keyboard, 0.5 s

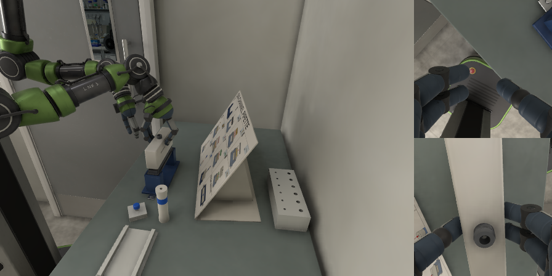R -151 380 684, -6 100 1, -99 -6 16, 33, tips 0 -25 145, 12 25 146, -12 25 147. L -274 414 805, 8 99 14, 55 8 -83, 26, tips 0 22 145, 12 -21 147, -12 -21 147. Base. Camera 533, 1 47 88, 100 -2 0

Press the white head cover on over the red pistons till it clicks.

R> a1 f11 x15 L> x1
